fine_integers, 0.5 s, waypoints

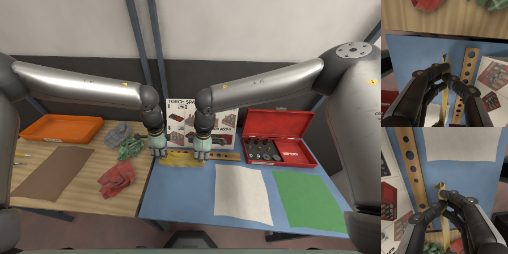R 462 -48 150, -4 0 -100, -100 8 4, 0, tips 0 -6 146, 23 0 145, 0 10 149, -23 -1 146. L 478 141 150, -3 1 -100, 100 -8 -3, 0, tips 0 6 146, 23 1 146, 0 -11 149, -23 -1 146. Base. Head 0 45. Camera 137 1 672, 70 0 -71, 0 -100 0
46156,-4820,14974,21067,-22910,-431,0,0,-646,14640,2303,17,14506,0,1046,14909,-2303,-89,14593,47786,14050,15030,-22872,-21094,289,0,0,638,14622,2303,128,14573,0,-1075,14858,-2303,-69,14571,0,0,0,3,7855

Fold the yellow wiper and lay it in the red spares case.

48327,-4949,13202,21712,-23352,908,0,0,353,14155,2303,-37,14508,0,-96,14473,-2303,-249,14522,49761,13886,13092,-23340,-21716,-1018,0,0,-360,14134,2303,181,14505,0,44,14437,-2303,104,14479,0,2,-4,2,7852
